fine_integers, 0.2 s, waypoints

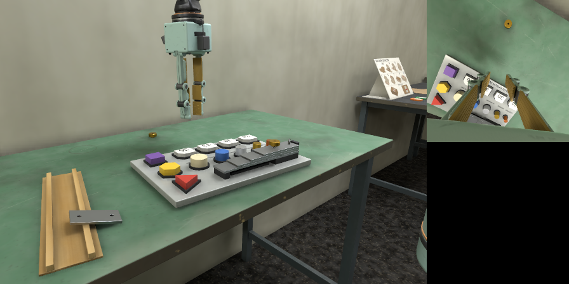R 405 -676 973, -1 3 -100, -94 -34 0, 49. Base. Camera 891 66 1153, -58 -76 -31, -79 61 0
40540,-67641,97301,-25515,17987,313,4907,0,0,0

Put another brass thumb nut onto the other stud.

44238,-79275,97301,-26401,17101,-14,4907,-11,0,-6
